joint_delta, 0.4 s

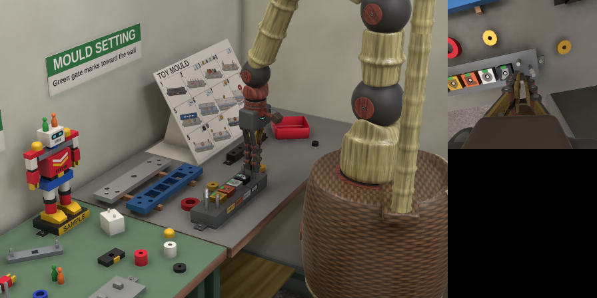R joints 35 1 47 110 0 23 -4, 353 -227 88, -1 0 -100, -52 -86 0, 9. Torso joints 343. Base. Camera 149 1698 1017, 14 -90 -42, -99 -15 0

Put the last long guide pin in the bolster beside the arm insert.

R499509506496501489500491 B500500500
